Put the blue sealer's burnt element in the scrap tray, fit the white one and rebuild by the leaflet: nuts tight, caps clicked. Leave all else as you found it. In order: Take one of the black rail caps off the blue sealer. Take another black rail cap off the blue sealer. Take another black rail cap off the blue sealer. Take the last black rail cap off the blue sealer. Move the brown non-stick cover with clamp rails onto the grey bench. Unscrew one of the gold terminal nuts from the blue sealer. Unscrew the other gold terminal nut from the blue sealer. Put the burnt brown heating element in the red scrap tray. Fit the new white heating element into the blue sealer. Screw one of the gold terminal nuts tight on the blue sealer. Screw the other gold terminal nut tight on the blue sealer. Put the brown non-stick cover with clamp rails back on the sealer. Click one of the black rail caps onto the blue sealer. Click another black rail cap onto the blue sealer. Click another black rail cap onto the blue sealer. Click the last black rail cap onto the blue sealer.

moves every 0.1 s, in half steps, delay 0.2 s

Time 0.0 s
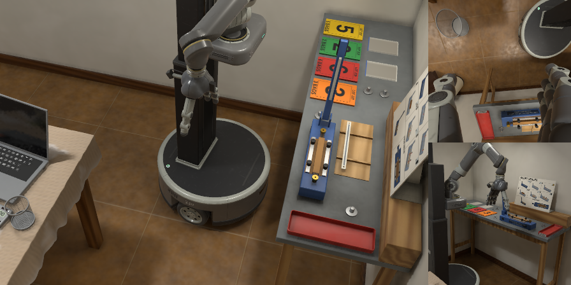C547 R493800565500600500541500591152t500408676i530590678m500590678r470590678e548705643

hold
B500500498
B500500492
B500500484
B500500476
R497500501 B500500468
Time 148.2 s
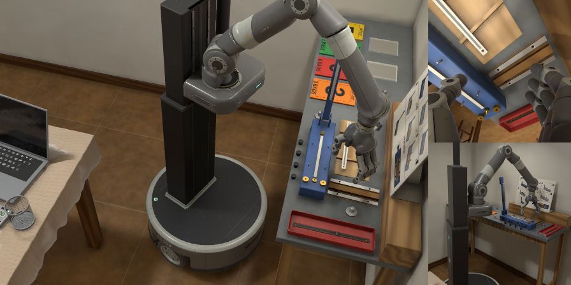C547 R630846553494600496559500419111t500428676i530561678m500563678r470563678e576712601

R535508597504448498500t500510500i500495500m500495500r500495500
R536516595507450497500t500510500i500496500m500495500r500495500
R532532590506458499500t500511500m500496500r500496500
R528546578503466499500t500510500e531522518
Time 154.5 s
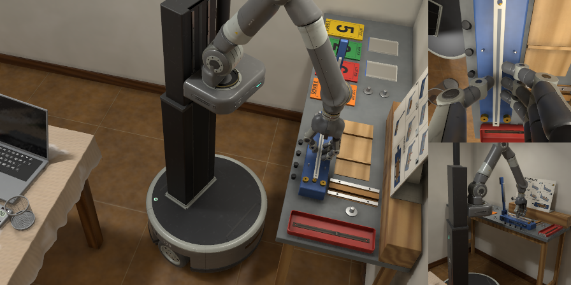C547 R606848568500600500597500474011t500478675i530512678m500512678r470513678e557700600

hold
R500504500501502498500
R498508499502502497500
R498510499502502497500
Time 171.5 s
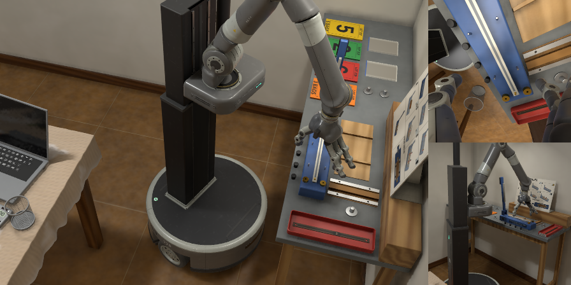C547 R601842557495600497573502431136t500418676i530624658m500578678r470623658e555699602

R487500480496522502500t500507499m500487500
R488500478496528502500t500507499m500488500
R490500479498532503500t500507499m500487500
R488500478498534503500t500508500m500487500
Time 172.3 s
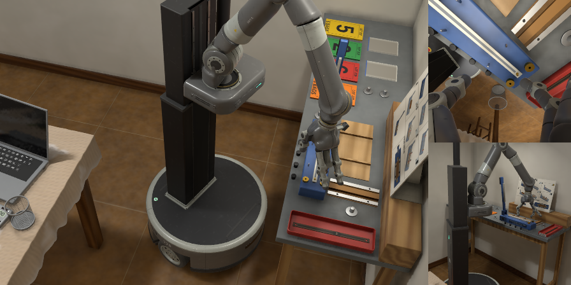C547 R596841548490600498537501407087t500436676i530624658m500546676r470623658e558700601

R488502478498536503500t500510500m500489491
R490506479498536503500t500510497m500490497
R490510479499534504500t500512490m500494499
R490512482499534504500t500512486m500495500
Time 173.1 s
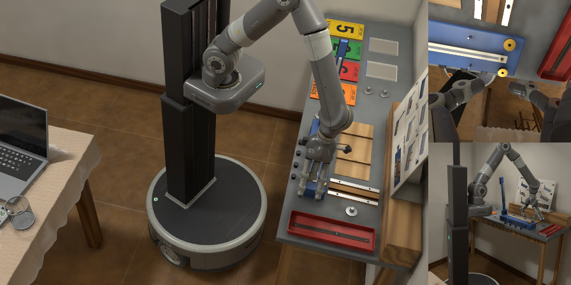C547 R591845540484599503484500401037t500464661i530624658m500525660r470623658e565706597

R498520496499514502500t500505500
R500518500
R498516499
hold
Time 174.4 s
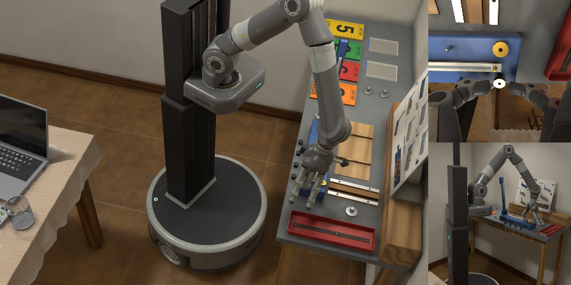C547 R590855539483598505471500404028t500473658i530624658m500524660r470623658e572712593

Rt500504500m500495500
R500500500500502500500m500495500
Rt500499500m500499500
Rt500500499i500500499m500497498r500501499
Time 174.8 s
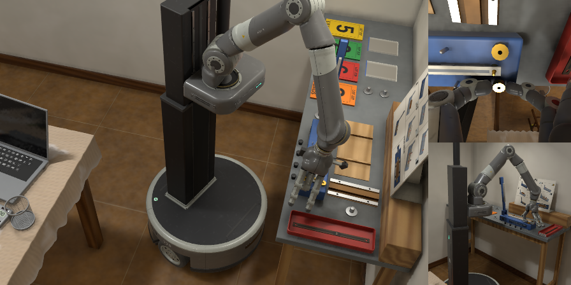C547 R590857539483598505471500404019t500477658i530624658m500519660r470623658e573713592

Rt500503498i500497503m500493496r500497502
Rt500506497i500493506m500491495r500493506
Ri500492506r500491507
Rt500506497i500491507m500491496r500493505
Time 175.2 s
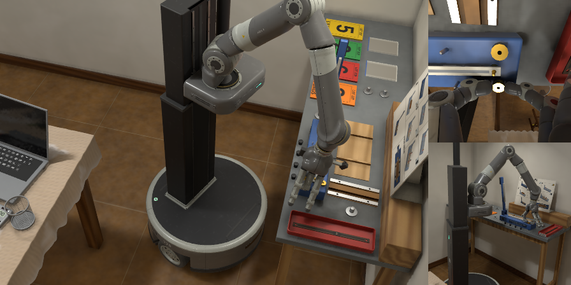C547 R590857539483598505470500404017t500477658i530621661m500517660r470622660e573713592

R499496502i500493505r500494504
R499484502t500506498i500493504r500493504
R502470504i500496502r500493504
R510460521500504500500i500495503r500493504
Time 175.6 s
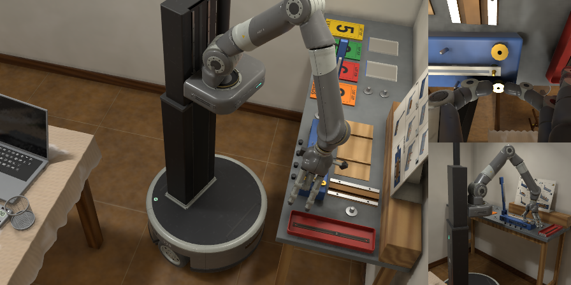C547 R590857539483598505471500404015t500478657i530612668m500516659r470611668e573713592

R518458545500512500500i500493504r500493504
R527466568500524500500i500493504m500491496r500493503
R534478584500536500500
R536488588502542501500i500496502r500496502
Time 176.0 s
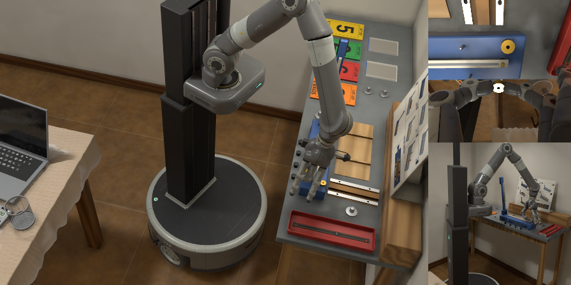C547 R592849544484599505466500406015t500478657i530604672m500516659r470603673e570708598

R535494589502544501500r500497502e505492551
R534498587500546500500
R536502588500546500500
R536502588501546498500i500498501r500499500
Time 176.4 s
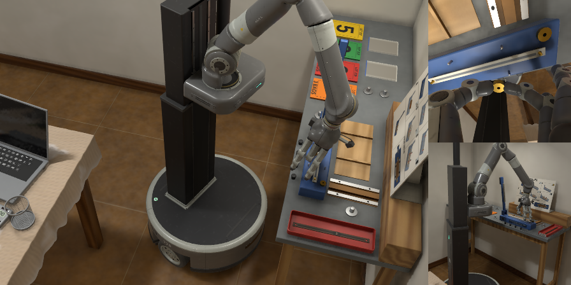C547 R600846563486599510440499420015t500478657i530599675m500516660r470597676e569705609

R535502589503544499500
R533506588502536501500
R531510580500528500500
R523518560501518498500
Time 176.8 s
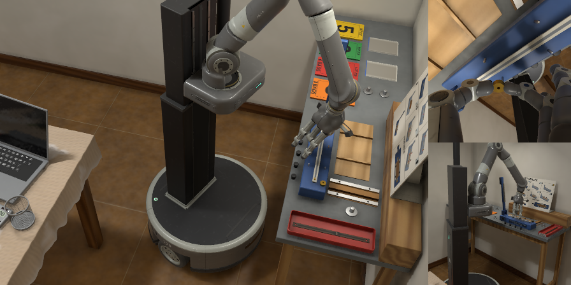C547 R608846583490599514416500446015t500478657i530597676m500516660r470594677e569704619

R514522538
R506514516
R504504505
hold
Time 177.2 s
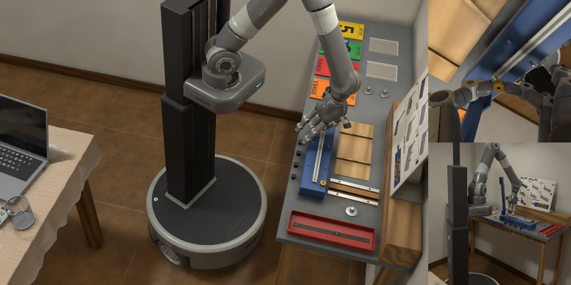C547 R613850596493599515409499459015t500478657i530597676m500516660r470595676e571705626

hold
R499506497t500506497m500489495
R498514499t500507497m500488494
R498516499m500487494
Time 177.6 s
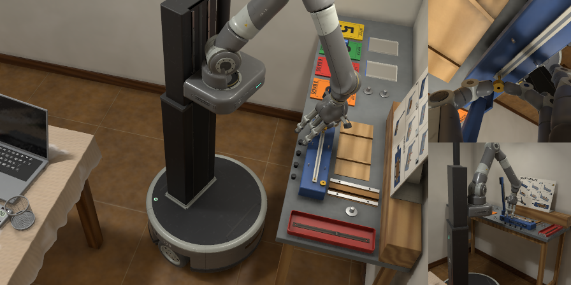C547 R614850597493598516409500459015t500478657i530597676m500516660r470595676e571705626

R499514497t500508496
Rm500487494
R500502500
hold
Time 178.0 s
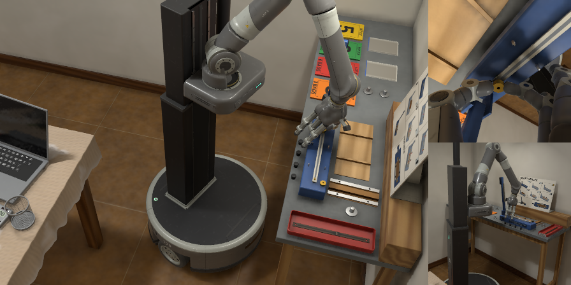C547 R613854597493598516409500459014t500478657i530597676m500516660r470595676e573707625

hold
R500500500500548500500
R501502503500598500500
R501502503500614500500
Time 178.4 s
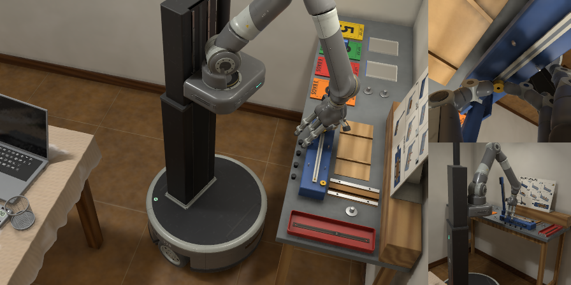C547 R613854597494598516407500463014t500478657i530597676m500516660r470595676e573707625

R502500501500612500500
R502500501500612500500
R502502501500604500500t500506498m500490496
R500502500500564500500t500502499m500496498
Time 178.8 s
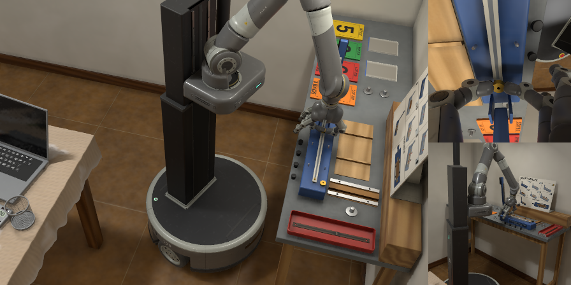C547 R614854597508598516412500547014t500479657i530597676m500516660r470595676e571706630

R501500498499512502500t500499500m500501500
R501502498499452502500t500498500m500502500
R500502500500406500500t500497500m500502500
R499500497500388500500
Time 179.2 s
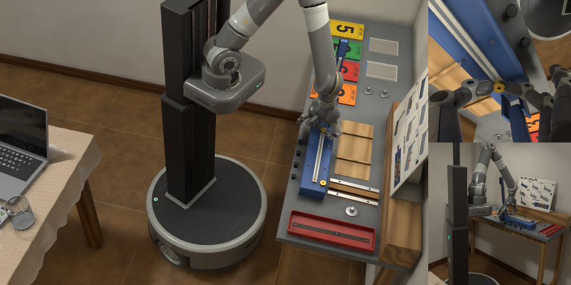C547 R614854597512599512431500573017t500477657i530597676m500518660r470595676e570705635

R499500497500386500500
R500500500502386501500
R500500500502394501500t500505501i500528481m500496500r500530481
R501500498502436501500t500506501m500495500
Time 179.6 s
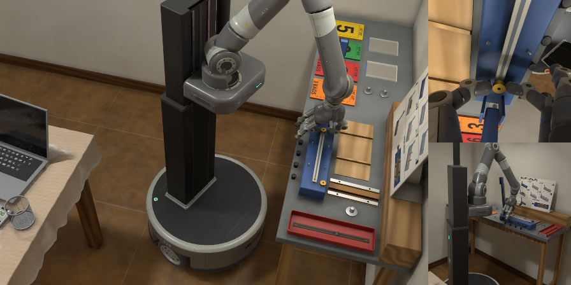C547 R613854597499599517400500497021t500475657i530597676m500520660r470595676e572706628

R500500500500482500500m500500499
Rt500502499i500506495m500495497r500505495
R497500501500512500500t500505497i500495504m500490494r500497502
R497500501500550500500t500507495i500493506m500485492r500493506
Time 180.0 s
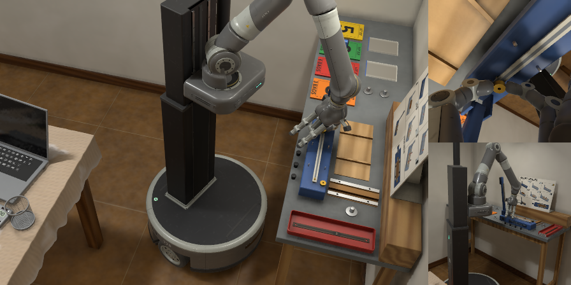C547 R614854597492599515409499458018t500478659i530623658m500520661r470623658e574707625

R499500502500592500500i500492506m500487493r500493505
R499500502500610500500t500508496i500492506m500486494r500495504
R499498502500612500500i500492506m500487494r500495503
R499498502498614499500i500492505r500493504
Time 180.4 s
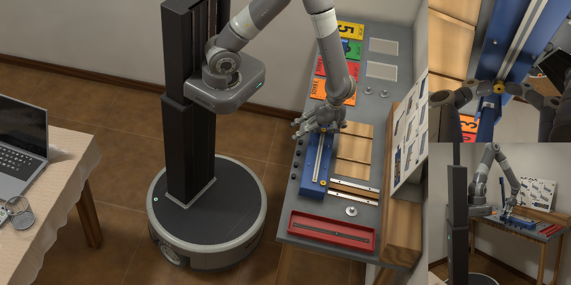C547 R614854597500599517400499505015t500479657i530616664m500518660r470613667e573707627

R502500501498606499500t500506497i500495503m500490495r500497502
R500498500498562499500t500502499i500502499m500496499r500502499
R500498500498510499500t500499500i500506496m500501500r500505497
R500500500500452500500t500498500m500502500
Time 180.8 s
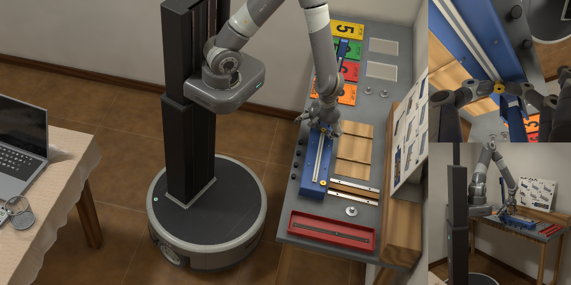C547 R614854597512599512434500575015t500478658i530607670m500517660r470608670e571706634

R500500500500406500500t500498499m500502499
R501500498500388500500
R501500498502386501500
R499500497502388501500
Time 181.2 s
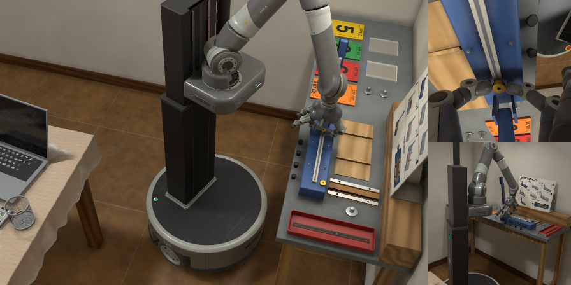C547 R614854597507599515408500539020t500476657i530613666m500520660r470612667e571705631

R499500497500396500500t500505501i500512491m500496500r500513490
R500500500500436500500t500506501
Rt500502501m500496501
Rt500502499i500501499m500496498r500502498
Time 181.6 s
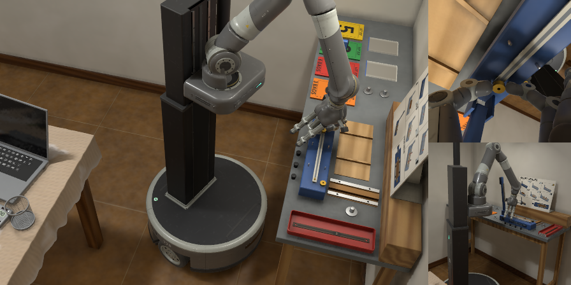C547 R613854597493599516408500461018t500477658i530620661m500519660r470619662e573707625

Rt500505497i500497502m500491495r500497502
Rt500508495i500493506m500487492r500493506
Ri500492506m500488493r500492506
R500500500500508500500t500508496i500494505m500487494r500494504
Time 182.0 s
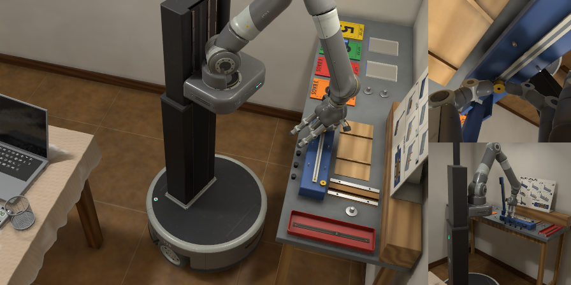C547 R613854597493599515409500459016t500478658i530619662m500518660r470618663e573707625

R499498502500548500500t500505498i500494504m500492497r500495504
R499498502500592500500i500493505m500493498r500492505
R499500502500612500500t500504499i500494504m500494498r500492505
R499500502500614500500m500493497r500495503
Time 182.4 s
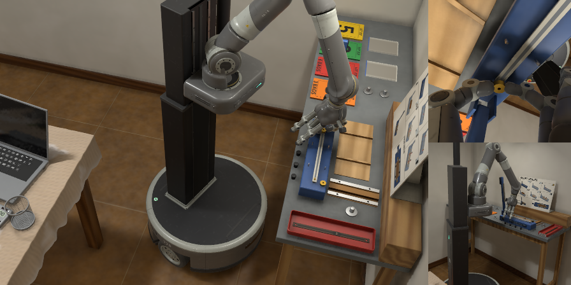C547 R614854597497598517401499483015t500479657i530610668m500518659r470611668e573707625

R500500500498612499500t500505498i500499500m500491496r500496502
R500500500498604499500m500493497
R500500500498564499500t500502499i500501499m500498499r500501500
R500500500500512500500t500499500i500501500m500501500
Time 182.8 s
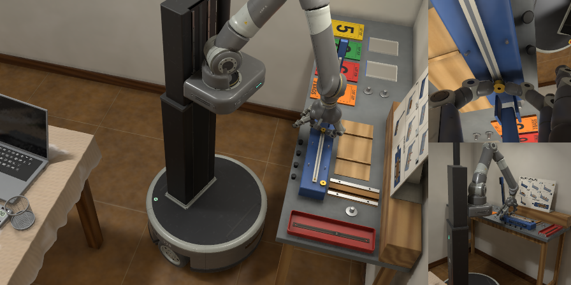C547 R614854597511599513423500564015t500479657i530605672m500518660r470603673e571706631

R498500499500452500500t500498500m500502500
R498500499500406500500t500497500m500502500r500500499
R500500500500388500500r500502498
R500500500500386500500m500501500r500500499
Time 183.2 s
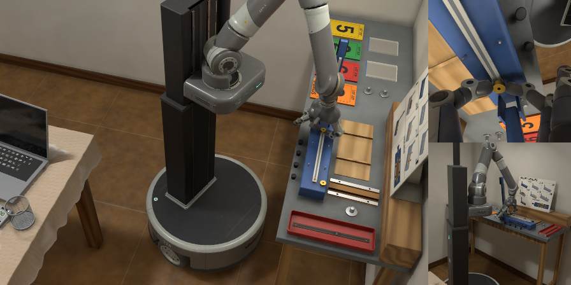C547 R614854597510599514419500559019t500477658i530607671m500520660r470605672e570705633

R501500498502386501500
R501500498502396501500t500505500i500518486m500496500r500519486
R501500498500438500500t500506500m500495500r500520485
Rm500499500
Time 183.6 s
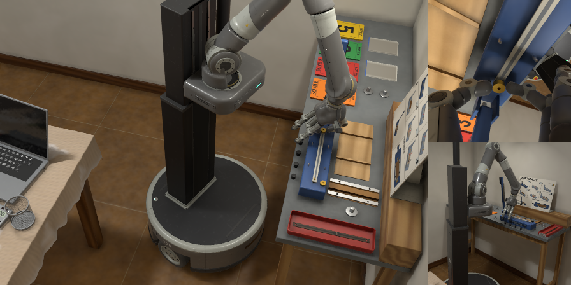C547 R613854597496598517403500475022t500476657i530607671m500521660r470605671e573706626

Rt500502499i500505496m500496498r500504497
R497500501500512500500t500504497i500497502m500491495r500495505
R497500501500550500500t500507495i500492506m500486492r500493506
R499500502500590500500t500507496i500492506m500487493r500492506
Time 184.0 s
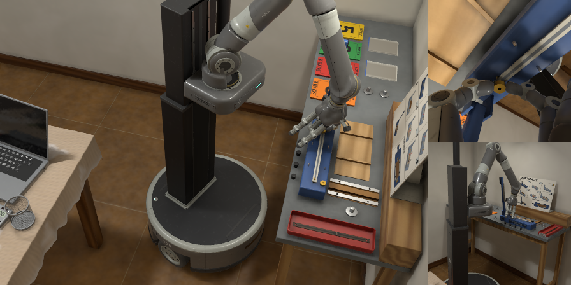C547 R614854597493599516408500460017t500478658i530623658m500519660r470624658e573707625

R499500502500610500500t500508497i500492506m500487494r500492506
R499498502500614500500t500508497i500492505r500492506
R499498502500614500500i500492505r500492505
R499500502498604499500t500506497i500495503m500490495r500495503
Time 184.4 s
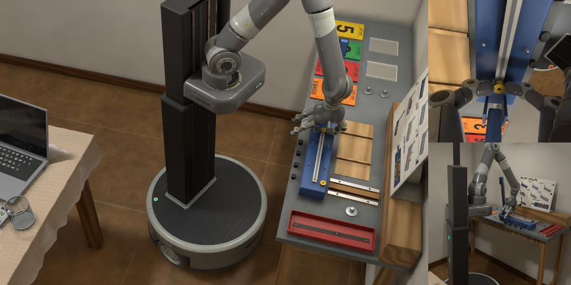C547 R614854597504599517404499527015t500479657i530614666m500518659r470614666e572706627

R499500502498562499500t500502499i500502499m500497498r500502499
R500498500500512500500t500499500i500505497m500501500r500506496
R500500500500452500500t500498500m500502500
R500500500500406500500m500502500
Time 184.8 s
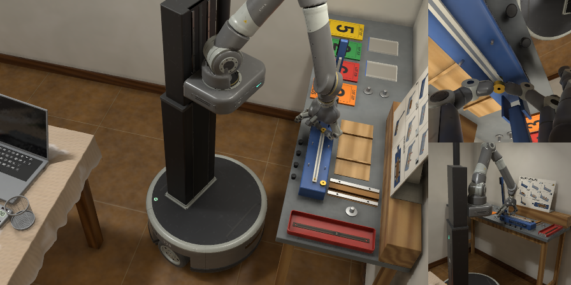C547 R614854597513599511436500577017t500478658i530610668m500518660r470611668e570705634

R501500498500388500500
R501500498500386500500
R500500500500386500500t500499500
R500498500502396501500t500505500i500512491m500496500r500511491
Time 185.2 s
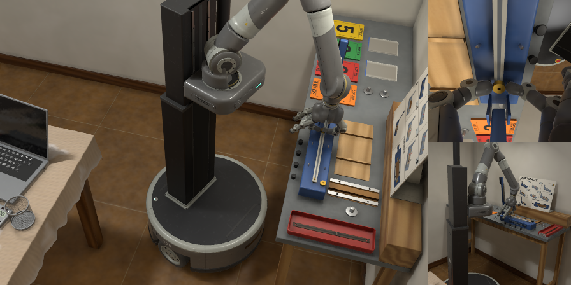C547 R614854597503599517402500518021t500476658i530613666m500520660r470613666e572706628

R501500498502438501500t500506500m500495500
Rt500501500m500499500
R498500499t500502499i500502498m500495497r500502499
Rt500505497i500496503m500490494r500494505
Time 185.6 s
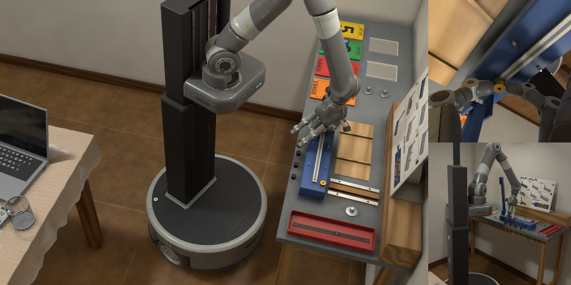C547 R614854597492598516409500458017t500478658i530623658m500519661r470622659e573707624

Rt500508496i500492507m500486493r500493506
Ri500492506m500488494r500492506
R500500500500508500500t500508496i500492506m500487494r500492506
R500500500500548500500i500492506m500488494r500492506
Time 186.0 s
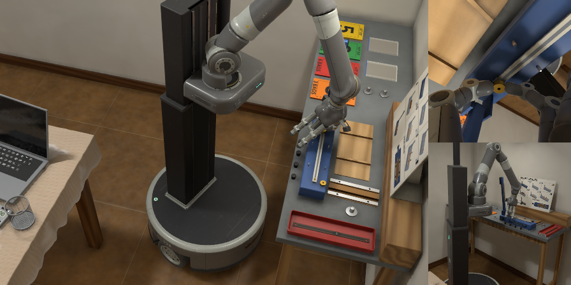C547 R613854597492598516409500459016t500478657i530619662m500517659r470618662e574707624

R499498502498592499500i500492505r500492505
R499498502498610499500i500492505r500492505
R499498502500612500500i500493504r500492505
R500500500500612500500t500508496i500492504r500492505e490496541
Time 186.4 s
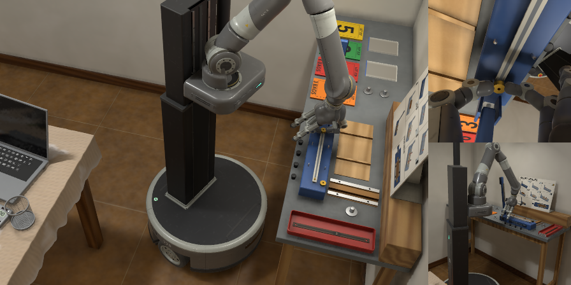C547 R614854597501599517400500505015t500479657i530608670m500517659r470608669e573706626

R500500500500604500500t500506497i500495503m500491496r500495503
R500498500498564499500t500502499i500501499m500497499r500501499
R500500500498512499500t500499500i500505497m500501500r500505497
R500500500500452500500t500498500m500502500
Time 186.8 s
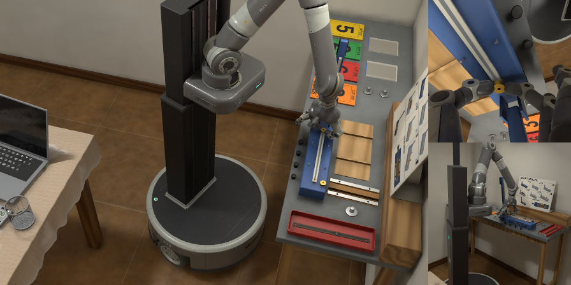C547 R614854597513599512434500575015t500479657i530601674m500517659r470600674e571706634

R500500500502406501500t500497500
R501500498500388500500m500501500
R500500500500386500500
R500500500500386500500t500500499m500500499
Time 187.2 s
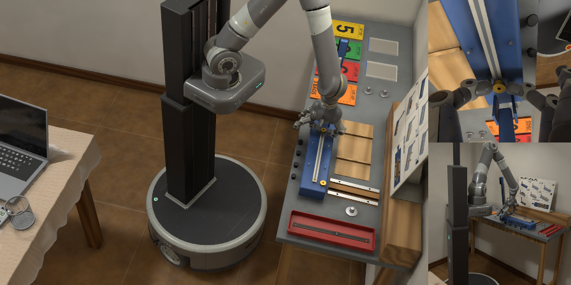C547 R614854597507599516408500539020t500476657i530605671m500520660r470605671e571706631

R499500497502396501500t500505500i500519486m500496500r500519486
R499500497502438501500m500499501
R500500500t500501501m500499500
Rt500503498i500501500m500494496r500501499
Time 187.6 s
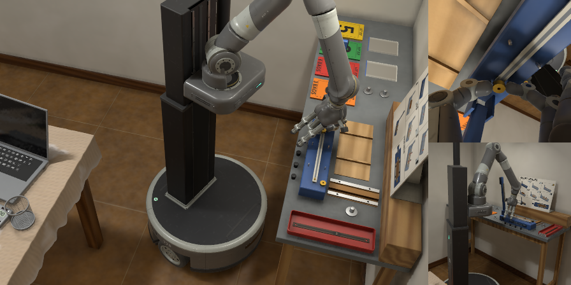C547 R614854597493598516408500461018t500477657i530615664m500519660r470615665e573707625

R497500501500512500500t500506497i500493505m500489494r500494505
R497500501500550500500t500507496m500488494r500492506
R499498502500590500500t500508496i500492506m500488494r500492506
R499498502498610499500i500492505r500492506
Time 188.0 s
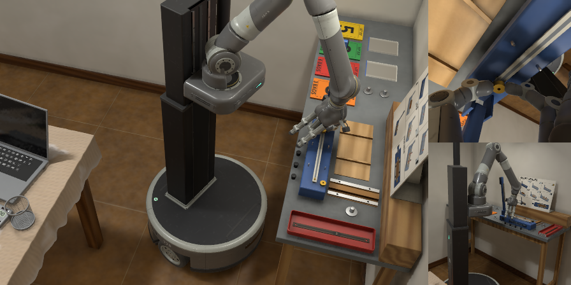C547 R613854597494598516406500466016t500478657i530618662m500518659r470619662e574707625

R499498502498614499500t500508497i500492505m500488495r500492505
R499498502500614500500i500492505r500492505
R502500501500606500500t500506497m500491496r500495503
R502500501498562499500t500502499i500501500m500497498r500502499
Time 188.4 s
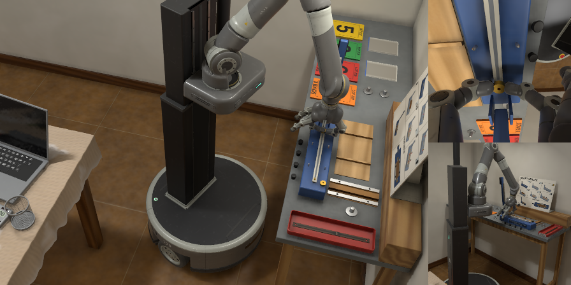C547 R614854597508599515412500547015t500478657i530609668m500517659r470609669e572706629

R500498500498510499500t500499500i500505497m500501500r500505497
R500500500500452500500t500498500m500502500r500505497
R500500500500406500500m500501499
R501500498500388500500
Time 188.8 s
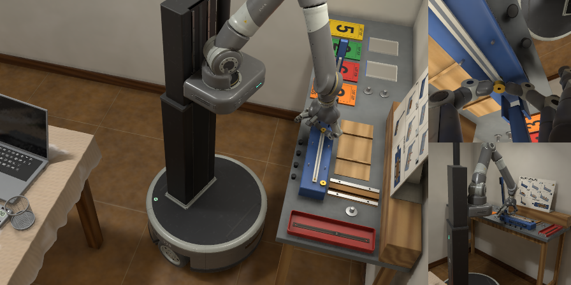C547 R614854597512599512431500572018t500477658i530609668m500519660r470610668e570705634

R501498498500386500500
R500500500502388501500
R500500500502396501500t500505500i500514490m500501501r500513489
R499500497500438500500t500506500
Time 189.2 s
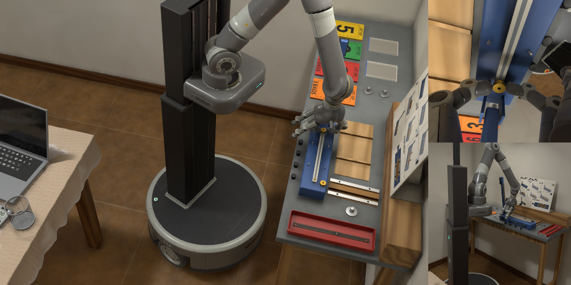C547 R614854597499599517400500496020t500476657i530611667m500520659r470612667e572706627

Rt500501500
Rt500502498i500501499m500495498r500502499
Rt500505497i500496504m500490496r500496504
Rt500508496i500492507m500487494r500493506
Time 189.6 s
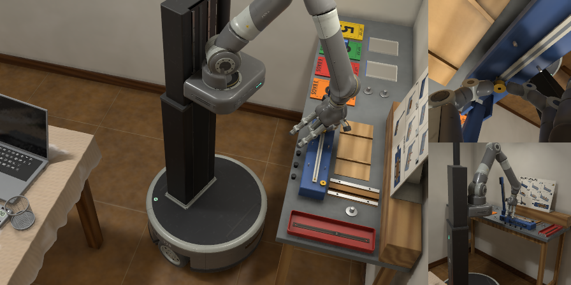C547 R614854597493599516409500458019t500478658i530624658m500521660r470624657e573707625

Ri500490508r500493506
R499500502500508500500t500509496i500492506r500492506
R499500502500548500500i500493505r500492506
R499500502500592500500i500494504r500492506
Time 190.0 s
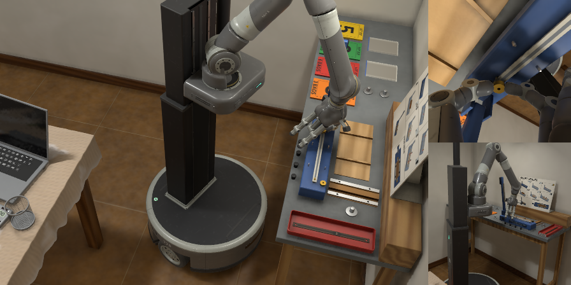C547 R613854597493598516408500460016t500478657i530615665m500518659r470618663e573707625

R499498502500610500500i500494504m500489495r500492505
R499498502500614500500i500495503r500493504
R500500500498614499500
R500500500498604499500t500506497m500492496r500498501
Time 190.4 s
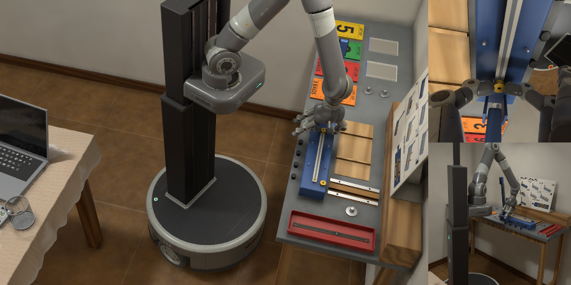C547 R614854597504598517404499526015t500479657i530607670m500518659r470607671e572706628

R500498500500564500500t500502499i500501499m500497499r500501500
R498500499500512500500t500499500i500502499m500501500r500502499
R498500499500452500500t500498500m500502500r500502499
R498500499500406500500t500498500m500502500
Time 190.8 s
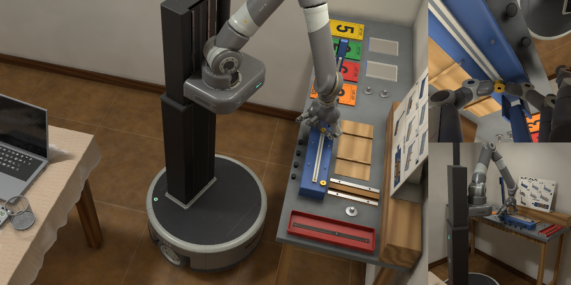C547 R614854597513599511436500577016t500479658i530605671m500518659r470605672e570706634

R500500500500388500500
R500500500500386500500
R500498500500388500500
R501500498502396501500t500501500i500518486m500497501r500518486
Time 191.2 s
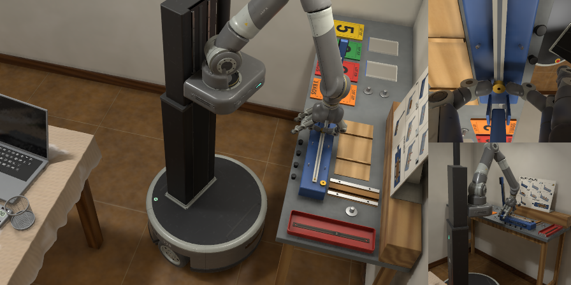C547 R614854597503599517402500518020t500476658i530607671m500520659r470607671e572706629

R501500498502436501500m500496501
hold
Rt500503499i500504496m500498498r500504496
R499500502500512500500t500506498i500498502m500493496r500496504
